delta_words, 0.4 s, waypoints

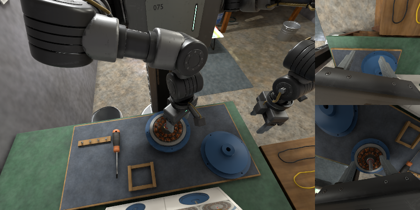R 58 502 281, 0 100 1, -73 1 -69, 70. L 367 544 300, 0 100 1, -5 1 -100, 69. Base. Camera 672, -3 81 58, 100 4 0

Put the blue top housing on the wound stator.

R right 46 down 23 near 46 cw 42 L left 23 down 27 near 34 ccw 31 B500500500
